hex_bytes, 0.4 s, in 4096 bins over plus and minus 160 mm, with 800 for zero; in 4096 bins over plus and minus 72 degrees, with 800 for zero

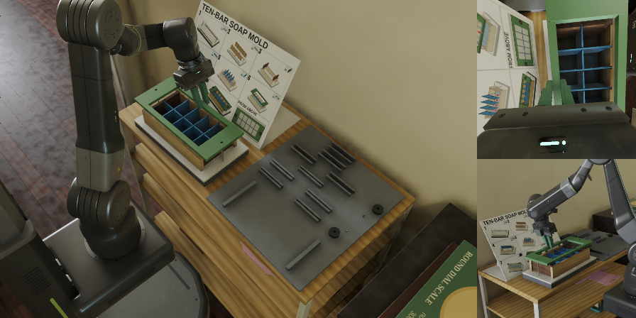R -112 983 1011, 21 95 -22, -72 0 -69, 16. Base. Camera 1824, 0 78 63, 100 0 0

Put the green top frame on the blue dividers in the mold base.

7F57FB822800800800FF7800800800
